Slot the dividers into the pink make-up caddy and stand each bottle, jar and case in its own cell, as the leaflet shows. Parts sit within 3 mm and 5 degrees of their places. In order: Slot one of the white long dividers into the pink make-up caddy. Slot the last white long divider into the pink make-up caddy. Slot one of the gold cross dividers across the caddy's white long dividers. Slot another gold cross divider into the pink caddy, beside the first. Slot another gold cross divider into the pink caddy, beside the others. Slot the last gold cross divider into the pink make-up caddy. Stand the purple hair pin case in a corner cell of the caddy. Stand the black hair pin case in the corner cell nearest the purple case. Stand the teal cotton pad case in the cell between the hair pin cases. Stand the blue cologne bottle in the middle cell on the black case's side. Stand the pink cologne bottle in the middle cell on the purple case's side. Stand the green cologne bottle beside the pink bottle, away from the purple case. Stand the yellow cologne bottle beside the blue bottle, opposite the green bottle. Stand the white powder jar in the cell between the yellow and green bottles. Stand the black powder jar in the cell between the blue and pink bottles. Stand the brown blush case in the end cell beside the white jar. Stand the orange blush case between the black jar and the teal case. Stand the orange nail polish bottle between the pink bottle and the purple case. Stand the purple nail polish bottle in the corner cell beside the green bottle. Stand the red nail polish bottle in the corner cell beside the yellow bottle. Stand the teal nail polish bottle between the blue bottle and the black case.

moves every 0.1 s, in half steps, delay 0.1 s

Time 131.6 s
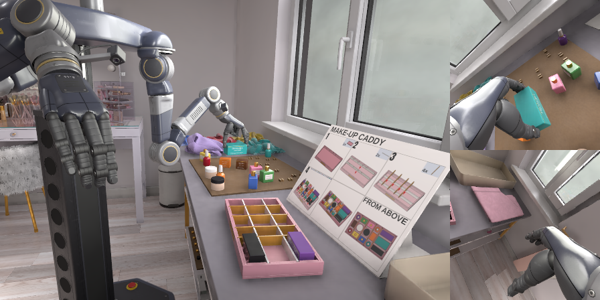C514 R450534353500600500568500427096t515488623i521606624m504606625r487607622l472604602e368522352 L513568548500600501405500468085t515500625i524399626m507401626r490457556l478459551e443568506

L511504376497542499500
L514504377497542499500
L514504377497542499500
L515504378497542499500
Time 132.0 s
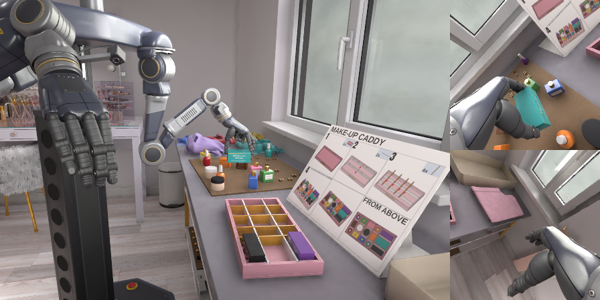C514 R450534353500600500568500427096t515488623i521606624m504606625r487607622l472604602e368522352 L515569520500600501400500500085t515500625i524399626m507401626r490457556l478459551e433568509

L517506377500542500500
L517506377500542500500
L516504380497542499500
L516504380497542499500
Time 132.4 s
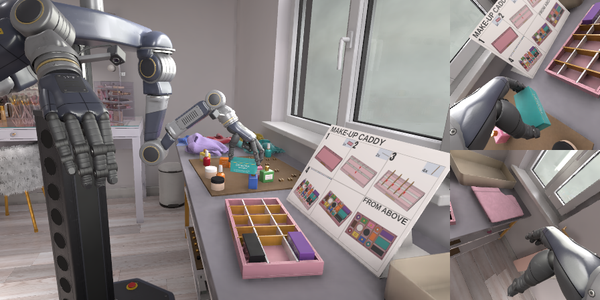C514 R451534353500600500568500427096t515488623i521606624m504606625r487607622l472604602e368522352 L519571493500600501405500532085t515500625i524399626m507401626r490457556l478459551e436568510

L517504377498542501500
L517504377498540501500
L515504378497540499500
L515504378499542498500
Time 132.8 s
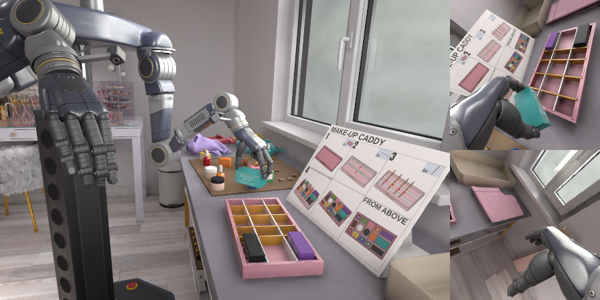C514 R451534353500600500568500427096t515488623i521606624m504606625r487607622l472604602e367522352 L523572465499600501420499560085t515500625i524399626m507401626r490457556l478459551e447567504

L518502379499542498500
L518502379497542499500
L516504380497540499500e552472443
L516504380497540499500
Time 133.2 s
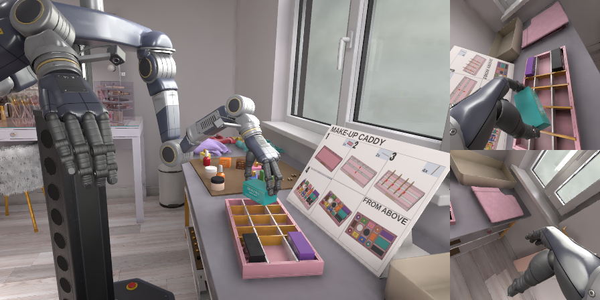C514 R450534353500600500568500427096t515488623i521606624m504606625r487607622l472604602e367522352 L526573437500600501444499583085t515500625i524399626m507401626r490457556l478459551e460564494

L516504380497542499500
L518504384497540499500
L515506396497534499500
L512510418497528499500
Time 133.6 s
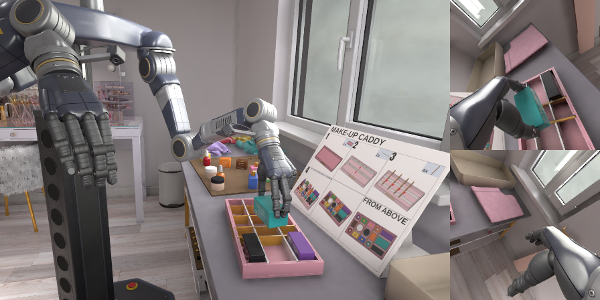C514 R450534352500600500568500427096t515488623i521606624m504606625r487607622l472604602e367522352 L529574410500600501472499596085t515500625i524399626m507401626r490457556l478459551e472554481

L509512442497520499500
L506512468497512499500
L504508489
L502502499
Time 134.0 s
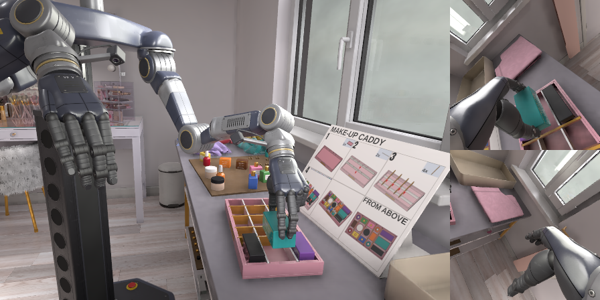C514 R450534352500600500568500427096t515488623i521606624m504606625r487607622l472604602e367522352 L531577395500600501489499599085t515500625i524399626m507401626r490457556l478459551e478546473

hold
hold
L497506508498500501500
L496518511496502502500
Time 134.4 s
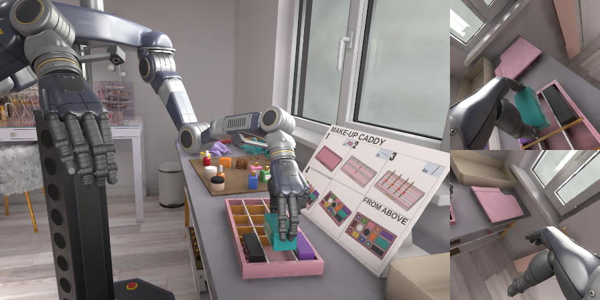C514 R450534353500600500568500427096t515488623i521606624m504606625r487607622l472604602e367522352 L532577395500600500489500599085t515500625i524399626m507401626r490457556l478459551e478546473

L496534511
L497544508498500501500
L496542506
L499532503
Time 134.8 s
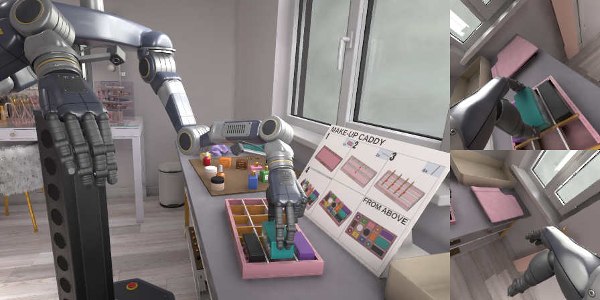C514 R450534353500600500568500427096t515488623i521606624m504606625r487607622l472604602e367522352 L531585396499600499490501599085t515500625i524399626m507401626r490457556l478459551e477549475

L499520503
L499508503497500499500
L499502503
L499500503500500500500
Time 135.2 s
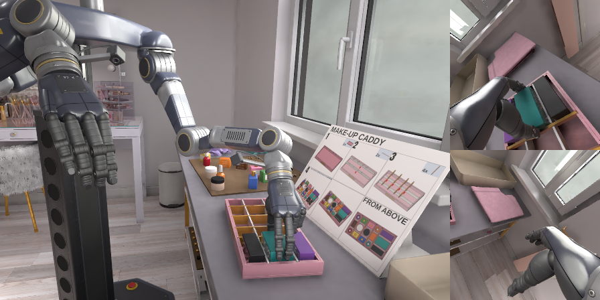C514 R450534352500600500568500427096t515488623i521606624m504606625r487607622l472604602e367522352 L531590396499600498490502599085t515500625i524399626m507401626r490457556l478459551e476550476

hold
hold
L498500501t501483501i499508502m500508501
L497500499t500499500i500501500m500500501
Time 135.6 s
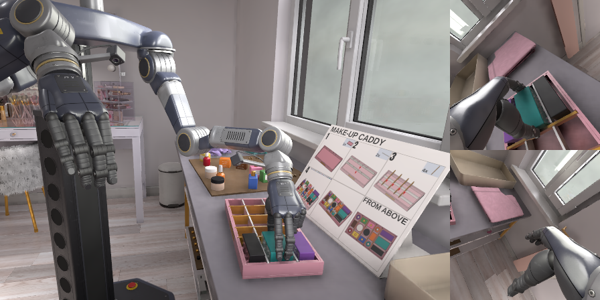C514 R450534352500600500568500427096t515488623i521606624m504606625r487607622l472604602e367522352 L531590396499600498490502599085t515500625i524399626m507401626r490457556l478459551e476549476

L499500498t500501500i500499500m500499500
L499498498t500502500i500498499m500497499
L500492500t500502501m500496500
L500482500t501507499i500498500m500495500r500501502l500501501
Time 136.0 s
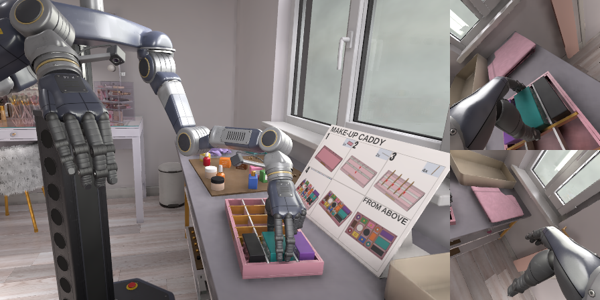C514 R450534353500600500568500427096t515488623i521606624m504606625r487607622l472604602e367522352 L531590396499600498490502599090t515503624i524397625m507399626r490457556l478459551e476549475

L499472503t500507499i500498500r500500504l500501504
L499466503t500506499i500499500r500501504l500501503
L499468503l501501505
L499476503i500499500r500503504l501501504
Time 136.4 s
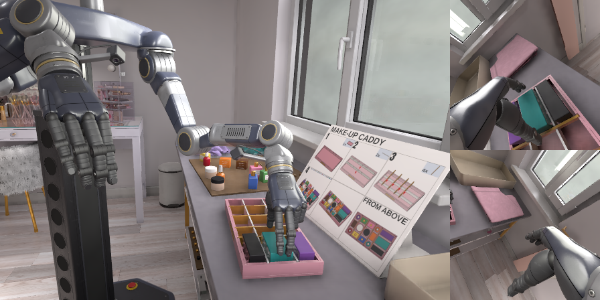C514 R450534353500600500568500427096t515488623i521606624m504606625r487607622l472604602e367522352 L531585395499600498490502599096t515511623i524395625m507394626r490457559l478460554e477549475

L499486503r500502504l501501504
Lr500501505l500500502
Lr500500502
Lr500500502l500500501
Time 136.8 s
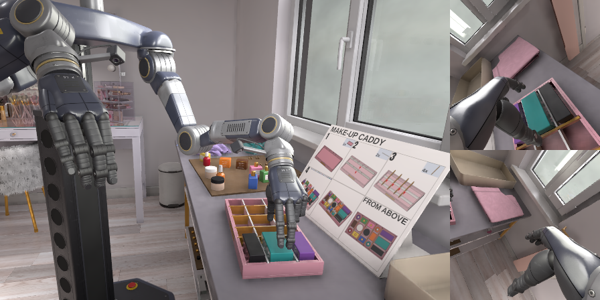C514 R450534352500600500568500427096t515488623i521606624m504606625r487607622l472604602e367522352 L531582396499600498490502599096t515512623i524395624m507394626r490460565l479461559e477548474

hold
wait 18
L500496518500494500500t500492502i500506501m499503500
L498496537500488500500t500483502i500514501m499511500
L498496564500478500500t500484501i500514500
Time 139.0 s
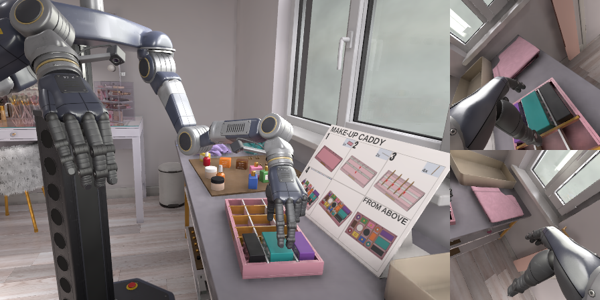C514 R450534352500600500568500427096t515488623i521606624m504606625r487607622l472604602e367522352 L531582397499600498488502599096t515510623i524397625m507395626r490460566l478461560e477549475

L498494589501470502500t500489500i500511500m500511500
L496492612501462502500t500490500i500512500m500511500
L497492627502456499500t500488500i500512500m500511500
L497494631503454501500t500495500i500505500m500512500
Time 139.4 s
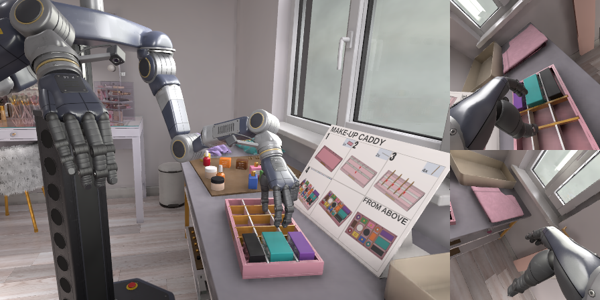C514 R450534353500600500568500427096t515488623i521606624m504606625r487607622l472604602e367522352 L531580415499600498466502594065t515492625i524415626m506410626r490460566l478461560e468558485

L497494631501454502500t500497500i500504500m500507500
L497492631503454501500t500498500m500506500
L495492632503454501500
L497494631503454501500t500494499i500504500m500505499r500500499l500500499
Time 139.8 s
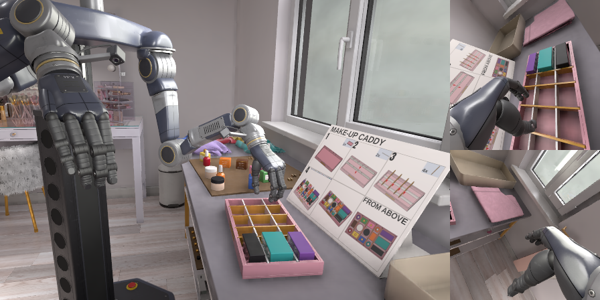C514 R450534353500600500568500427096t515488623i521606624m504606625r487607622l472604602e367522352 L530579444500600498435501576048t515485625i524422625m506421626r490460566l478461560e456565498

L498494633503454501500t500499500i500501500m500501500r500499500l501500500
L498492633503454501500
L497494631501456502500
L496496630501456502500
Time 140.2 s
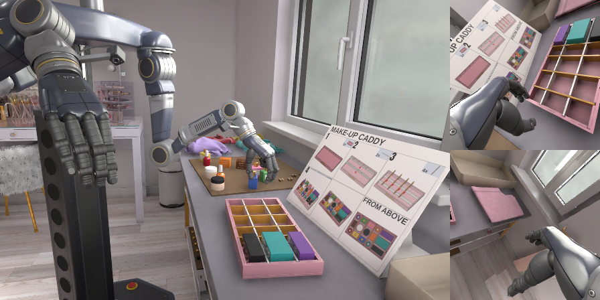C514 R450534353500600500568500427096t515488623i521606624m504606625r487607622l472604602e367522352 L530577473500600499413501549043t515482625i524424626m506424626r490459566l479461560e445568505

L496496625503456501500
L498500606503462501500
L497506582502472499500
L497510553502482499500
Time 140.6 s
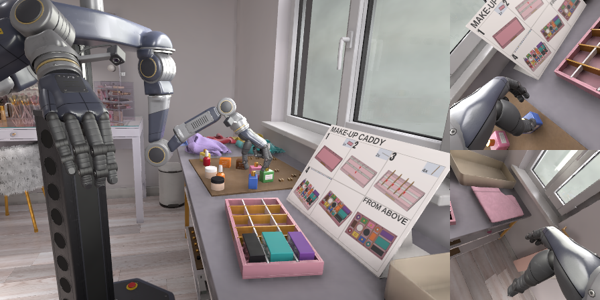C514 R450534353500600500568500427096t515488623i521606624m504606625r487607622l472604602e367522352 L529577500500600499402500518044t515483625i524424626m506424626r490459566l479461560e440568508

L498510528500490500500
L499506512500496500500
hold
hold
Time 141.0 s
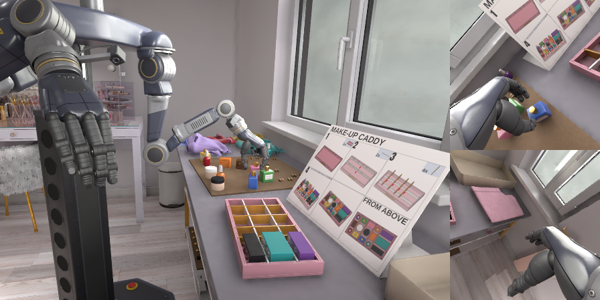C514 R451534353500600500568500427096t515488623i521606624m504606625r487607622l472604602e367522352 L529578508500600500400500509044t515483625i524424626m506424626r490459566l479461560e438568508

hold
L500506500500502500500
L499514498500504500500
L497524499500504500500
L498532501500504500500
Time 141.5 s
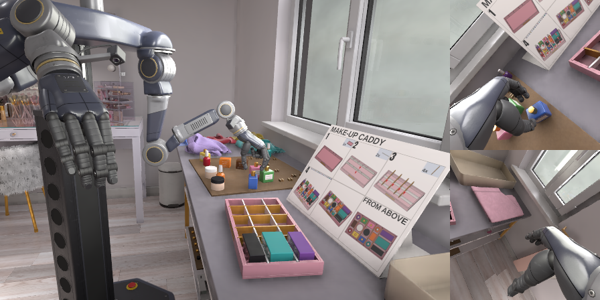C514 R451534353500600500568500427096t515488623i521606624m504606625r487607622l472604602e367522352 L529580507500600500401500510044t515483625i524424626m506424626r490459566l479461560e437568509

L498534501
L498532501
L500524500
L500514500
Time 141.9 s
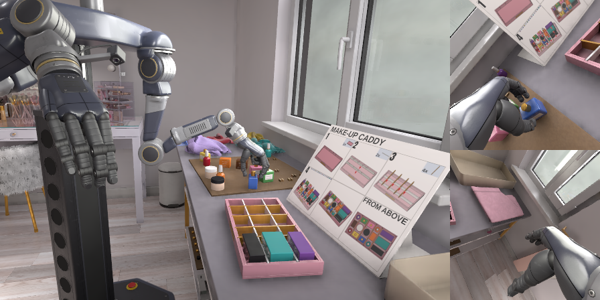C514 R451534353500600500568500427096t515488623i521606624m504606625r487607622l472604602e367522352 L529587507500600500401500512044t515483625i524424626m506424626r490459566l479461560e433568510

L498506501
hold
hold
hold
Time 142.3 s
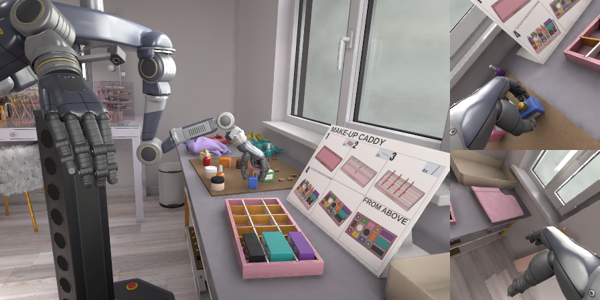C514 R451534353500600500568500427096t515488623i521606624m504606625r487607622l472604602e367522352 L529589507500600500401500512044t515483625i524424626m506424626r490459566l479461560e432567511

Lt500495500i500505500m500505500
Lm500506500
Lt500495500i500505500m500506500
Lt500495500i500505500m500505500
Lt500496499i500502500m500503499
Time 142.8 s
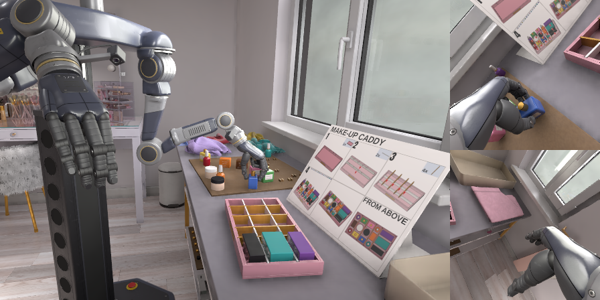C514 R451534353500600500568500427096t515488623i521606624m504606625r487607622l472604602e367522352 L529589507500600500401500512033t515478625i524429626m506430626r490459566l479461560e432567511

Lt501489497i499505498m500505497r500500498l500500498
L499498503t502482495i499508497m500508496r500500497l500500497
L500488500t501484496i499508498m500507497
L501476497t501481495i499509498m500509497r500500497l501500497
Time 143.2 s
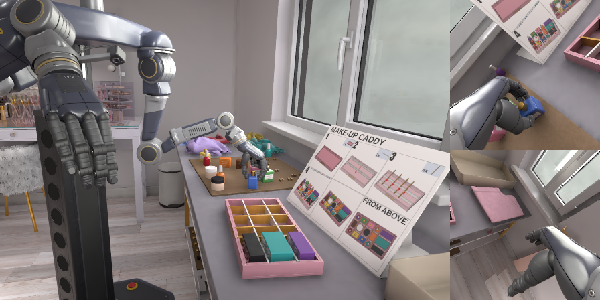C514 R451534353500600500568500427096t515488623i521606624m504606625r487607622l472604602e367522352 L529589507500600500401500512029t515475624i524431625m506431625r490459564l479461557e432567510

L507462483500498500500t501479494i499510498m500510497r500500497
L510454466i499511498m500511497r500500497l501500498
L508456440500494500500r500500497l500500498
L502466414500492500500t502481495i499510498m499510497l500500498
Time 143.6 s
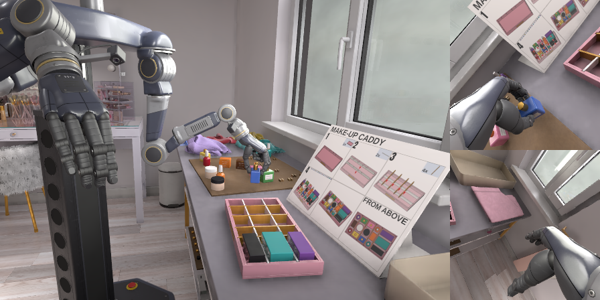C514 R451534353500600500568500427096t515488623i521606624m504606625r487607622l472604602e367522352 L530581501500600500401500510029t515475624i524431625m506431625r490460561l480461555e437568509

L488480396500492500500t502483496i499509498m499509497r500499497l500500498
L476490385500490500500t502485496i499508498m500508497l500499498
L470496378500490500500t501487497i499507498m500507498
L467498376500490500500t501488497i499506498m500506498r499499499l500499499
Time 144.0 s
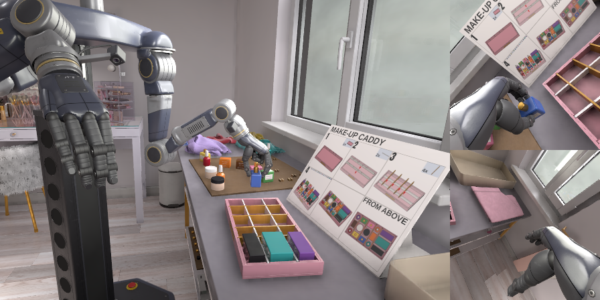C514 R451534353500600500568500427096t515488623i521606624m504606625r487607622l472604602e367522352 L527577477500600500400500503029t515476624i524431625m506432625r491459557l479460552e442568508

L467500376498490501500i499505499r499499499l500499499
L468500378498490501500t501489498m500505498
L468500379498490501500t501487497i499506499m500506498r500499499l500499499e531488442
L468502384500490500500e526486436
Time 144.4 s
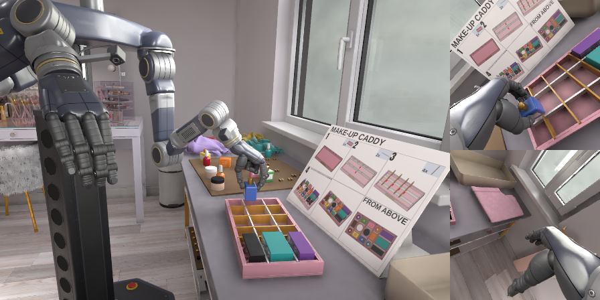C514 R451534353500600500568500427096t515488623i521606624m504606625r487607622l472604602e367522352 L519577445500600500400500494030t515476624i523431625m506431625r490458556l478459551e450566497

L471504403500492500500
L478508426497494499500
L488510454
L494508479
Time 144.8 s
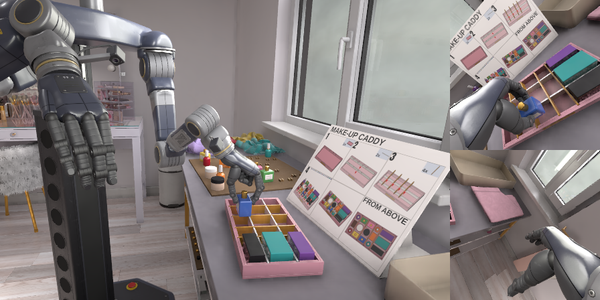C514 R450534352500600500568500427096t515488623i521606624m504606625r487607622l472604602e367522352 L514579428500600500401500490030t515476624i523431625m506431625r490457556l478458551e454563487

L496504493500500500500
hold
hold
L499506503498502501500
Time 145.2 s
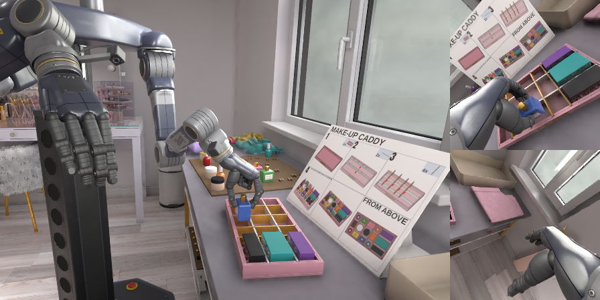C514 R450534353500600500568500427096t515488623i521606624m504606625r487607622l472604602e367522352 L514580426500600500401500490030t515476624i523431625m506431625r490457556l478458551e454563487

L499516503497502499500
L499526503497502499500
L498532501497504499500
L499530503
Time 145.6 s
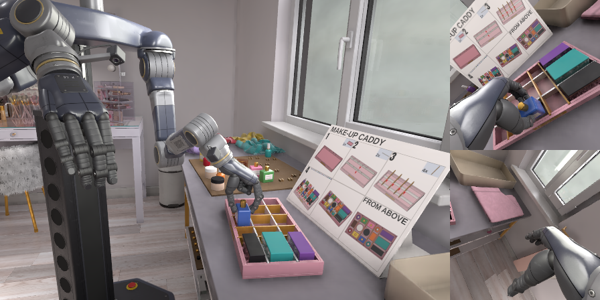C514 R450534353500600500568500427096t515488623i521606624m504606625r487607622l472604602e367522352 L514585426500600499400500491030t515476624i523431625m506431625r490457556l478458551e453564489

L499522503
L499512503
L498506501
hold
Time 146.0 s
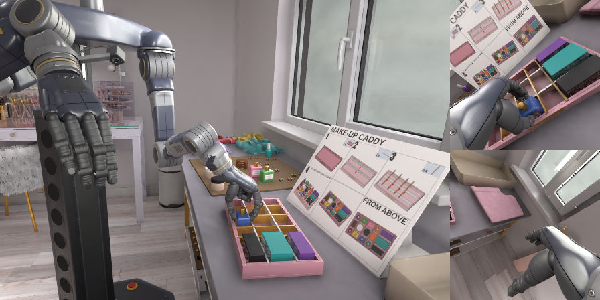C514 R450534352500600500568500427096t515488623i521606624m504606625r487607622l472604602e367522352 L514589426501600498400500492030t515476624i523431625m506431625r490457556l478458551e452565491

hold
L499500503t501491498i500505499m499505499
Lt500497500i500502500m500502500
Lt500501500i500499500m500499500
Lt500502500i500498500m500498500
Lt500503500i500497500m500497500
Lt500503500i500496500m500496500
Lr500501502l500501501
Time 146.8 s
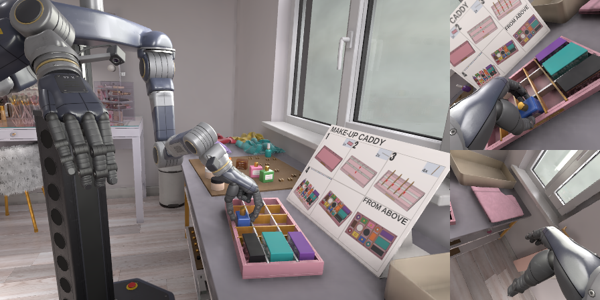C514 R450534352500600500568500427096t515488623i521606624m504606625r487607622l472604602e367522352 L514590426501600498400500492036t515479624i524428626m506428626r490457556l478458551e452565491

Lr500501504l500501503
L499496503l501502506
L500488504r500501506l500500504
L500480509l500500502
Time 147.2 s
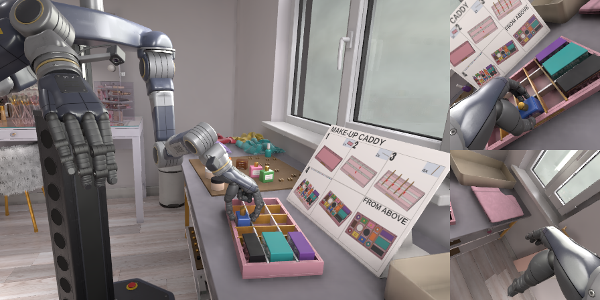C514 R450534352500600500568500427096t515488623i521606624m504606625r487607622l472604602e367522352 L514589426500600498400500492040t515480624i524426626m506426626r490459560l478460555e452565491

L503472528r500501505l500500502
L505468551500498500500r500500502
L508470579r500500502
L512476604l500500502
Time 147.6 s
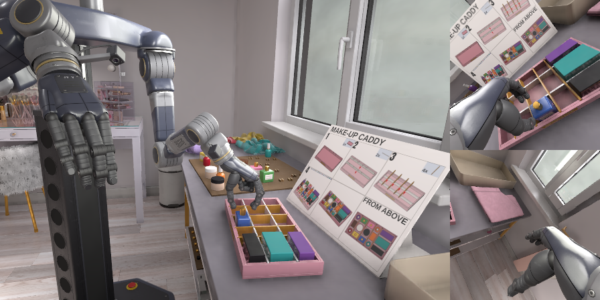C514 R450534352500600500568500427096t515488623i521606624m504606625r487607622l472604602e367522352 L515583434501600498400501491040t515481624i524426626m506426626r490460565l478460557e451565493

L515484618
L515490624501498502500
L515492629l501501501
L515492629502498499500
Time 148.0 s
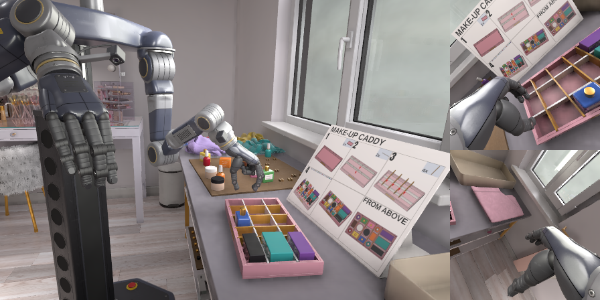C514 R450534353500600500568500427096t515488623i521606624m504606625r487607622l472604602e367522352 L519580464500600498400500491040t515481624i524426626m506426626r490460566l478460559e441568508

L515490629
L514490630502498499500
L515492629
L515492627500498500500
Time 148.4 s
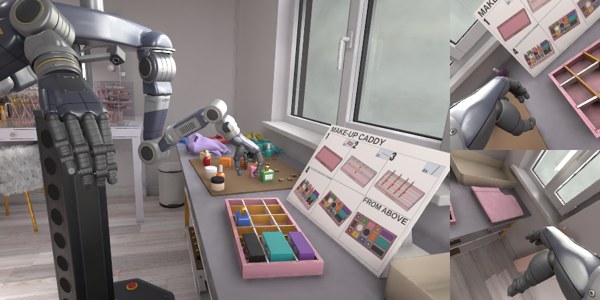C514 R450534353500600500568500427096t515488623i521606624m504606625r487607622l472604602e367522352 L522578493500600499401500489040t515481624i524426626m506426626r490460566l479461560e433568513

L515492627
L519492627503498501500
L526494623
L532498614
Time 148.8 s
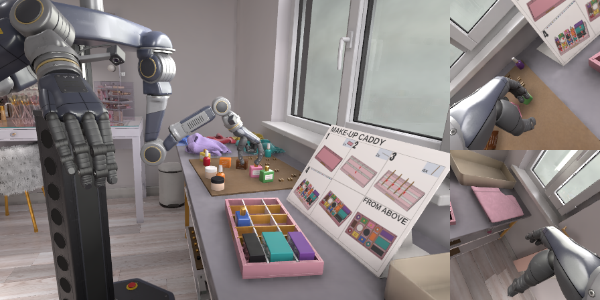C514 R450534353500600500568500427096t515488623i521606624m504606625r487607622l472604602e367522352 L527576521500600499401500488040t515481624i524426626m506426626r490460566l479461560e439568507

L534504595500498500500
L532510573
L522512545
L512510523
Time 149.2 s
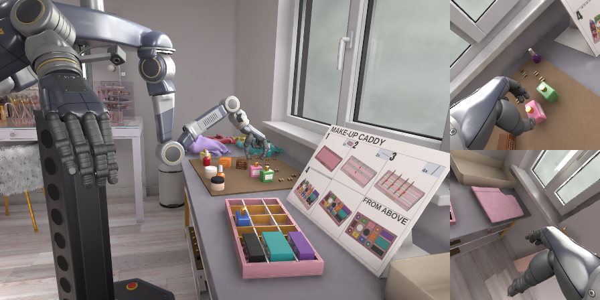C514 R451534353500600500568500427096t515488623i521606624m504606625r487607622l472604602e367522352 L534578537499600499401499487040t515481624i524426626m506426626r490460566l479461560e450567505

hold
L499500503
L498500501502500499500
hold
